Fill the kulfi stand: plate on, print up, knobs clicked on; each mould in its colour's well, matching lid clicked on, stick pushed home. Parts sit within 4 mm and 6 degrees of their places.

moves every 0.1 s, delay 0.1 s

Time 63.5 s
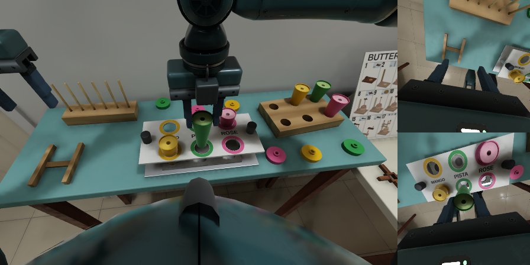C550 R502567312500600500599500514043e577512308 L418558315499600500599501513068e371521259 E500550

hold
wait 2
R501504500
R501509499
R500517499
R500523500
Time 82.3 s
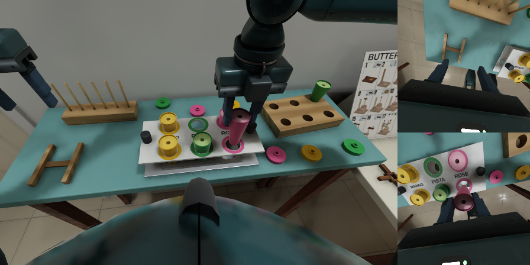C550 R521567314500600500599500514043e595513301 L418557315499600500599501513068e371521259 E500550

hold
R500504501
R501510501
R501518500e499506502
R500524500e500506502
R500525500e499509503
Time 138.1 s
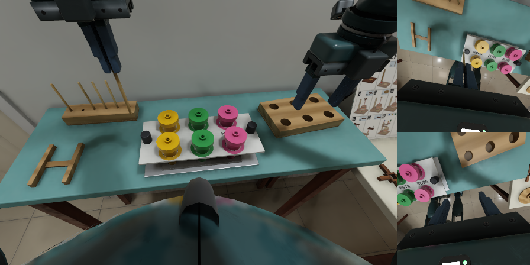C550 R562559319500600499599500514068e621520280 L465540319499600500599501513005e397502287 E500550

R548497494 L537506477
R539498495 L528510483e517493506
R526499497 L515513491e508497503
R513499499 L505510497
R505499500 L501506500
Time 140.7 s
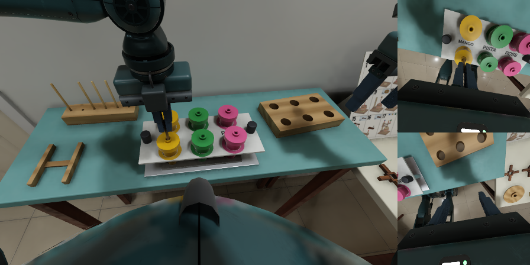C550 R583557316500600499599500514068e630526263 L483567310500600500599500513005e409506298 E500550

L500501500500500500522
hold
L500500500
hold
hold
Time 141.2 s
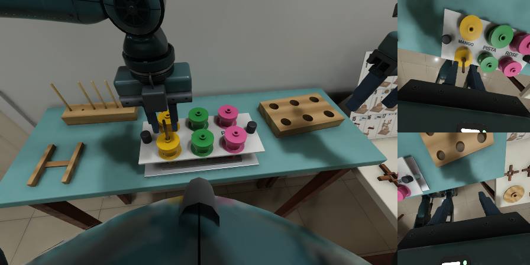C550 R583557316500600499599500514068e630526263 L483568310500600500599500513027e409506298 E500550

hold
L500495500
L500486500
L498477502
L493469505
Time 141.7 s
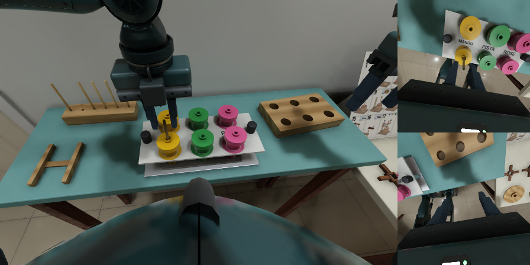C550 R583557316500600499599500514068e630526263 L483563310500600500599500513027e409505297 E500550

L485468512
L474473521
L466480527
L462487530e481504489
L461493532500501501500e483505490
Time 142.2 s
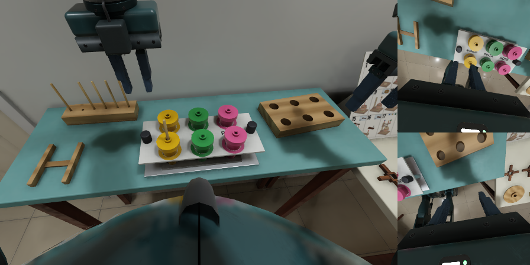C550 R583557316500600499599500514068e630526263 L470549320500600500599500513027e402504292 E500550

L461496532
L461499532
L461503531500500500500
L461507531
L461509531
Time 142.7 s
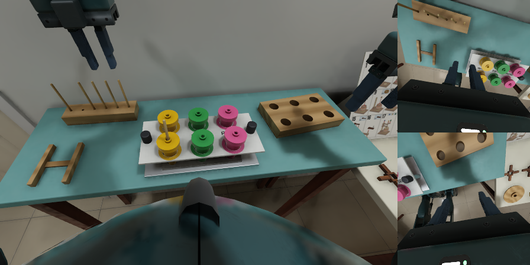C550 R583557316500600499599500514068e630526263 L448548337500600499599500513027e394508288 E500550

L463513530e495508499
L465518529e497508501
L469524526500501500500e497512502
L475530520e497513502
L484528513
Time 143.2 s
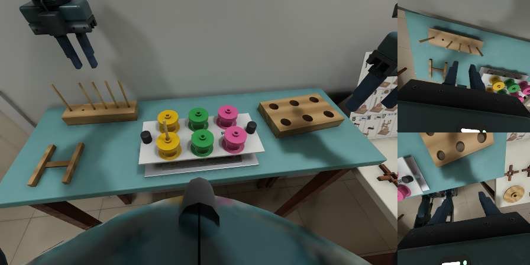C550 R583558316500600499599500514068e630526263 L428559352500600499599500512027e391514288 E500550

L492521506
L498512502
L500505501
hold
hold
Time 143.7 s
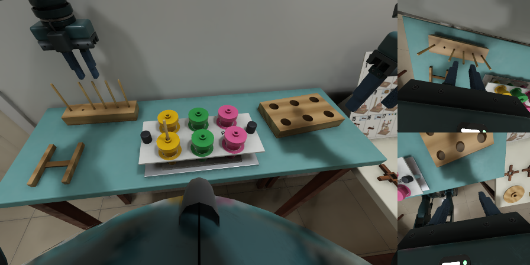C550 R583557316500600499599500514068e630526263 L425567355500600499599500512027e390518289 E500550

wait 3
L501506499501500500500
L501512499
L500517499
L500519500
L500516500
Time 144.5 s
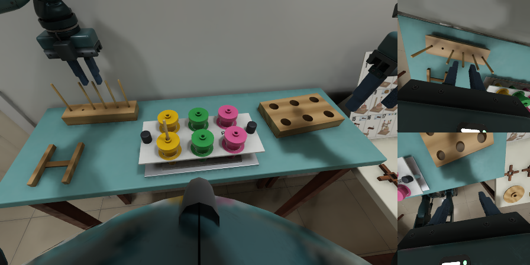C550 R583557316500600499599500514068e630526263 L425572355500600500599500512027e389520288 E500550

L500510500
L499504500
hold
hold
hold
L500500500500500501474
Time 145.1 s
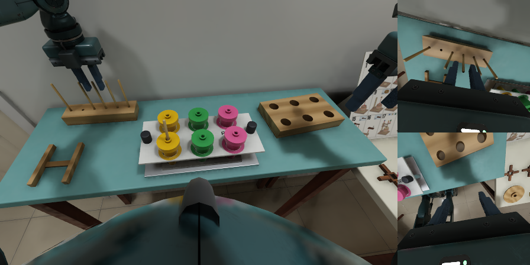C550 R583557316500600499599500514068e630526263 L425576355500600500599500512027e389522288 E500550

hold
L500500500500500500500
L500500500
hold
hold
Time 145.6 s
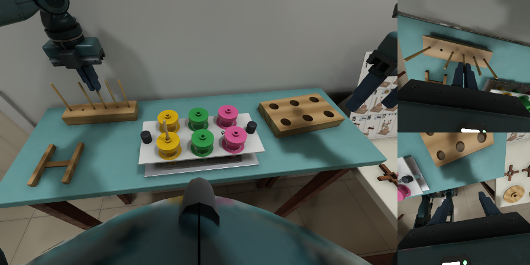C550 R583557316500600499599500514068e630526263 L425576355499600500599501512005e389522288 E500550

L500495500
L500486500
L501477500
L503470499e504486500
L512468493e505483499
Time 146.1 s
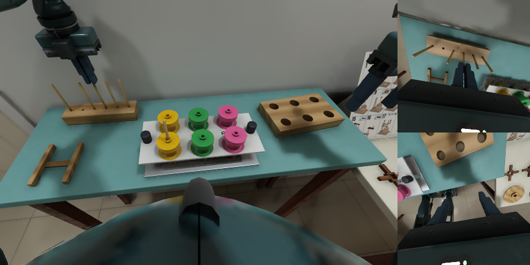C550 R583557316500600499599500514068e630526263 L425569355499600500599501512005e389520288 E500550

L524469485
L533472480
L538476478
L540479477
L541482476500499500500
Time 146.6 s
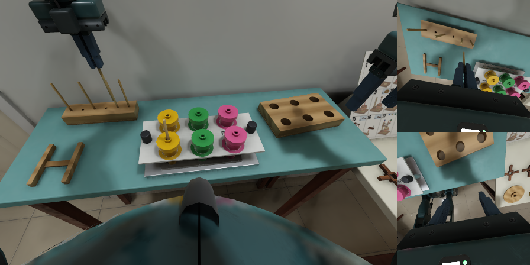C550 R583557316500600499599500514068e630526263 L441553346499600500599501512005e393512289 E500550

L542483475e514484505
L542484475e517483506
L542486475e519484506
L542488475
L542489475
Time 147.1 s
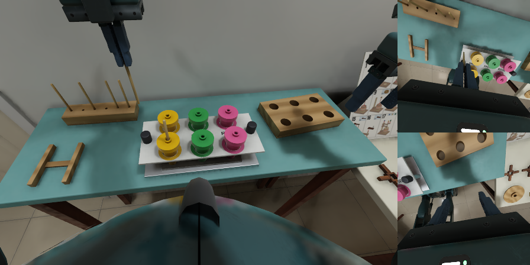C550 R583558316500600499599500514068e630526263 L465544332499600501599501513005e401504292 E500550

L544490474
L544492474
L544495474499499499500e530486506
L541500476e530487505
L538506478
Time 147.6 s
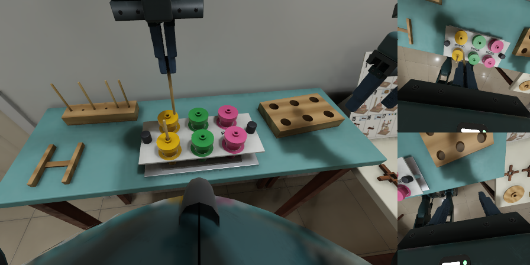C550 R583558316500600499599500514068e630526263 L489540318499600500599501514005e416497296 E500550

L529510483
L516512490
L506510496
L501506499
hold
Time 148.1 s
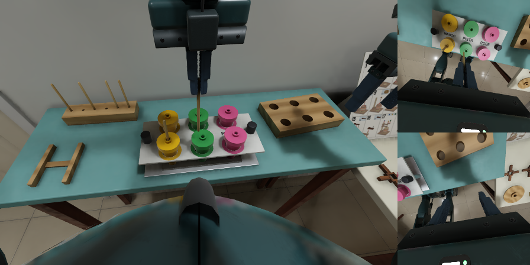C550 R583558316500600499599500514068e630526263 L500545312500600500599500514005e426495299 E500550

hold
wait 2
L504505501
L508509501
L507510501
L502510500
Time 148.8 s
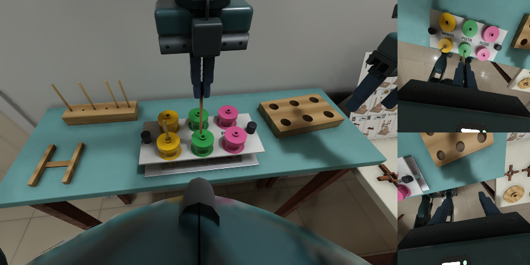C550 R583558316500600499599500514068e630526263 L502548312500600500599500514005e427496300 E500550

L500514499
L500518500
L500524500
L500529500e500509504
L499529500
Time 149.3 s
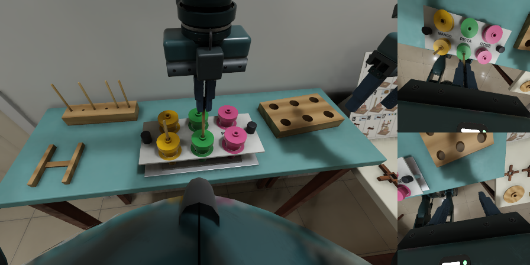C550 R583558316500600499599500514068e630526263 L503557312500600500599500514005e428500302 E500550

L500524500
L500518500
L500512500
hold
R500501500 L500502500
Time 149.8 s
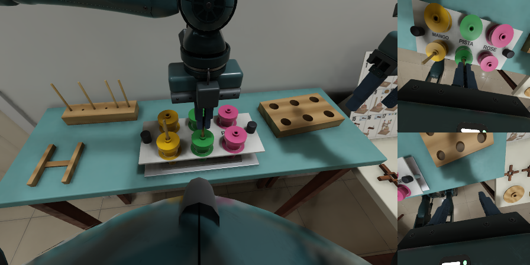C550 R583557316500600499599500514068e630526263 L503568312500600500599500514005e428504304 E500550

L500501500
hold
hold
L500501500500500500522
hold
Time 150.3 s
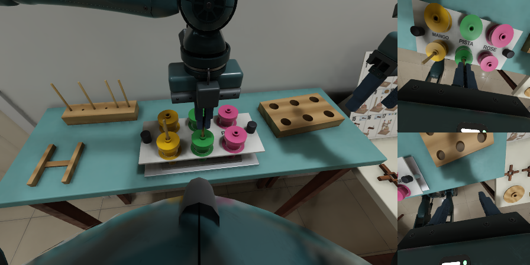C550 R583557316500600499599500514068e630526263 L503568312500600500599500514005e428504304 E500550

hold
L500500499
hold
hold
L500495500
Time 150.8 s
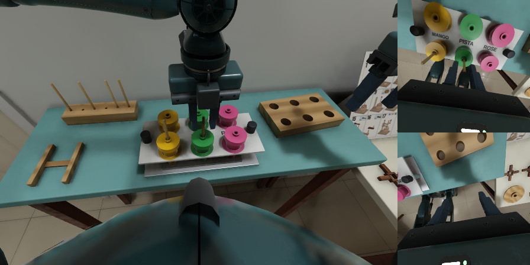C550 R583557316500600499599500514068e630526263 L503568312500600500599500514027e428504304 E500550

L500487500
L498477502
L495467504
L488466510
L477471518e483492491
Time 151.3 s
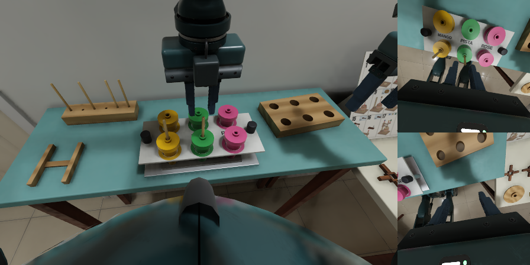C550 R583557316500600499599500514068e630526263 L502558313500600500599500514027e426500302 E500550

L468480525500501500500e477497491
L463489529
L461497531
L461502531
L461506531
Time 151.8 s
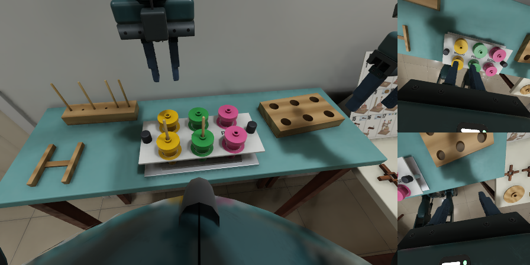C550 R583557316500600499599500514068e630526263 L482549328500600500599500513027e414501298 E500550

L461508530500501501500
L461511530e484509496
L462513530
L463515530
L463517529
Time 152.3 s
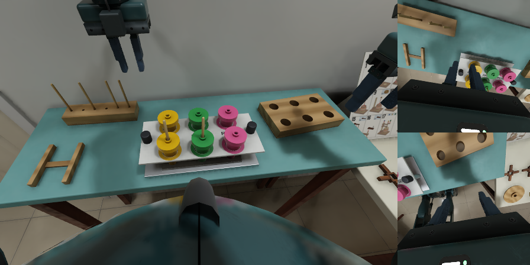C550 R583558316500600499599500514068e630526263 L460555344500600499599500512027e404508296 E500550

L465519527
L470521524
L478520518
L487515510
L495510504
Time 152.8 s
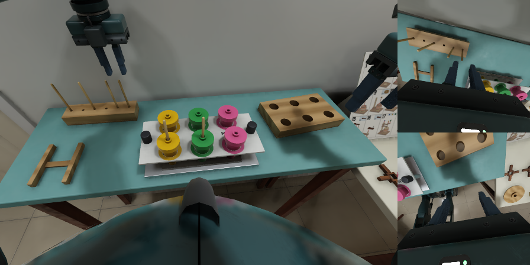C550 R583558316500600499599500514068e631526263 L444565357500600499599501512027e400516296 E500550

L499505501
Le500497499
hold
hold
hold
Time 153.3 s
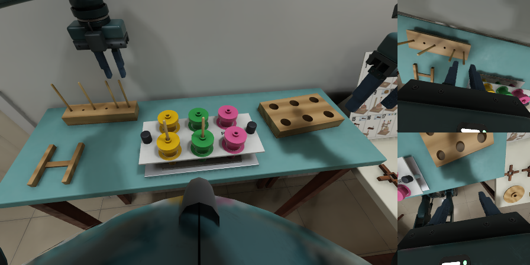C550 R583558316500600499599500514068e630526263 L443567357499600500599501512027e399516296 E500550

L501505500
L501511499
L500517499
L500519500
L500514500
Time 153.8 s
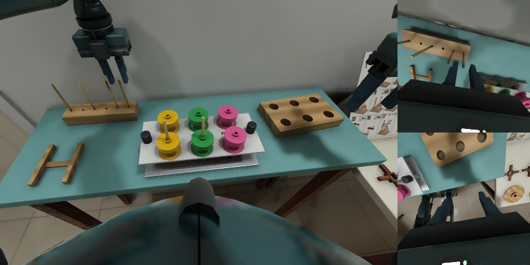C550 R583558316500600499599500514068e630526263 L443572357499600500599501512027e399518296 E500550

L500508500
L500504500
hold
hold
hold
L500500500500501500474
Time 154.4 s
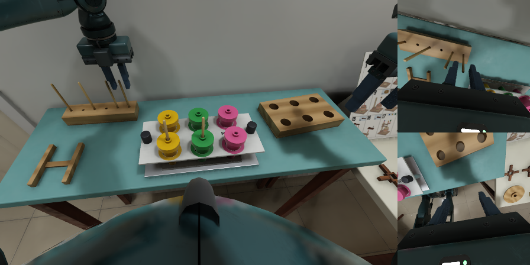C550 R583558316500600499599500514068e630526263 L443576357499600500599501512027e398520296 E500550

hold
hold
hold
hold
hold
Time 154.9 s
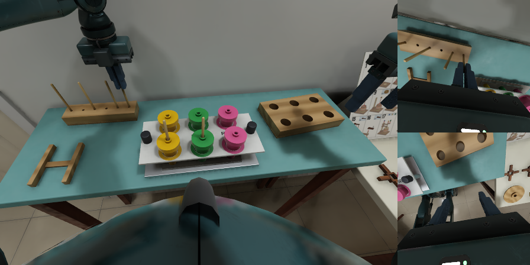C550 R583558316500600499599500514068e630526263 L443576357499600500599501511005e398520296 E500550

L500495500
L500486500
L501477499
L502471499e504485498
L511469494
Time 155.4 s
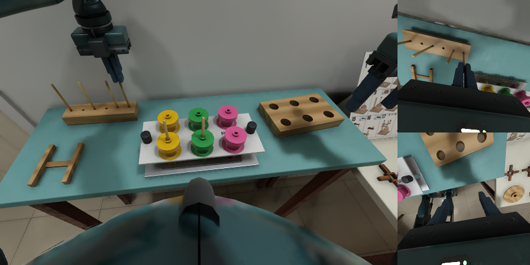C550 R583558316500600499599500514068e631526263 L443569357499600500599501511005e399518296 E500550

L524470486
L534474481500499500500
L539479478
L541482477
L541484476e518485504
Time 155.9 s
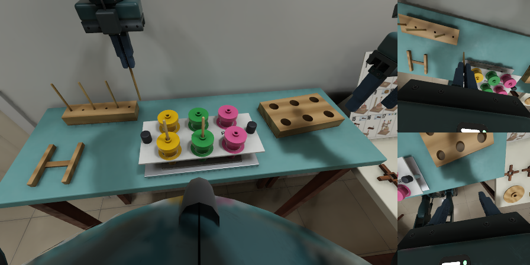C550 R583558316500600499599500514068e630526263 L460554348499600500599501512005e404510297 E500550

L542486476e521484504
L542487476
L543488476
L542489476
L542490476
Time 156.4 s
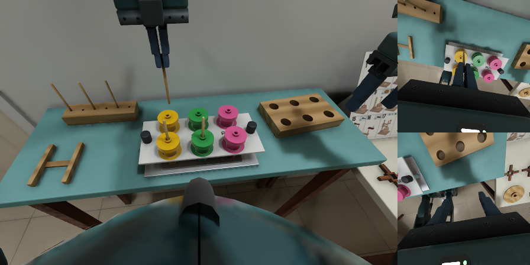C550 R583558316500600499599500514068e630526263 L483547335499600500599501512005e416502299 E500550

L543491476500499500500e531487502
L543493476e533487501
L544494475e534490500
L542497477e533493500
L539501478e531495499
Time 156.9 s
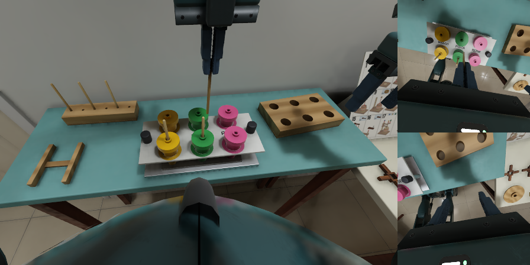C550 R583558316500600499599500514068e630526263 L508542321499600500599501513005e434496301 E500550

L530504483
L518507490
L508507495
hold
L500501500
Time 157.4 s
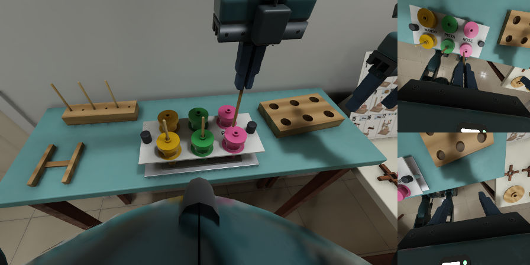C550 R583558316500600499599500514068e630526263 L519545315499600500599501513005e445495301 E500550

hold
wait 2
L505505500
L509509499
L507511499
L502511500
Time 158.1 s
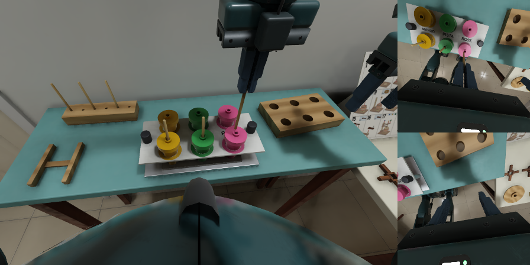C550 R583558316500600499599500514068e630526263 L521547315499600500599501513005e447496302 E500550

L499514500
L500518500
L501524500
L500529499e499509505
L500528500e499508504
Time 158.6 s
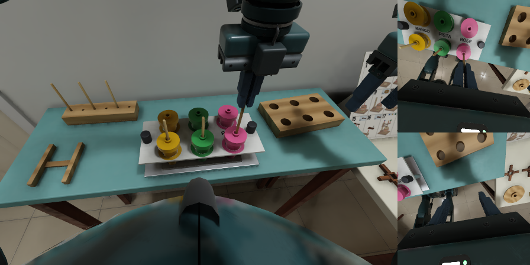C550 R583558316500600499599500514068e630526263 L522557315499600500599501513005e447500304 E500550

L500525500
L500518500
L500512500
L500504500
L500502500
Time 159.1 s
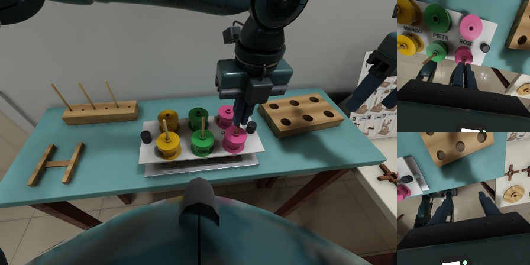C550 R583558316500600499599500514068e631526263 L522568315499600500599501513005e448504306 E500550

hold
hold
hold
L500501500500500500522
hold
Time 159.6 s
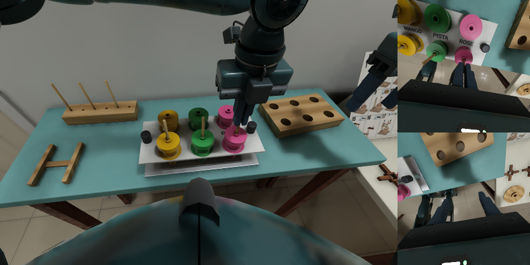C550 R583558316500600499599500514068e630526263 L522568315499600500599501513005e447504306 E500550

hold
hold
hold
hold
L500495500
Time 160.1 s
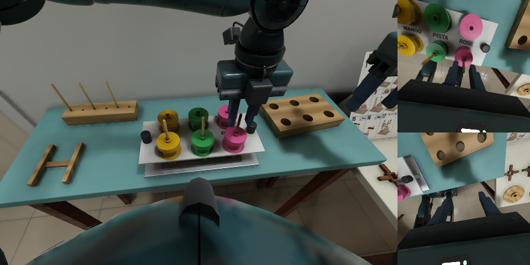C550 R583558316500600499599500514068e630526263 L522568315499600500599501513027e447504306 E500550

L500486500
L497475502
L492467504
L481467509e482486493
L467474516e470491495
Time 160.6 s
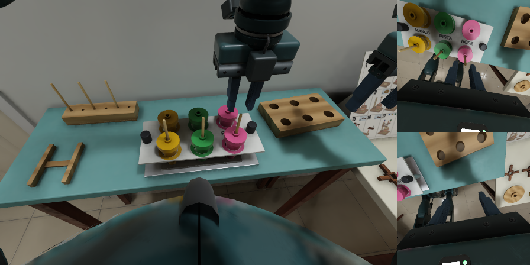C550 R583558316500600499599500514068e630526263 L519556316500600500599500513027e446500304 E500550

L457484521e462498497
L453493523e460503497
L452499523e461506496
L452502524500501500500e462509495
L452505524e464511494
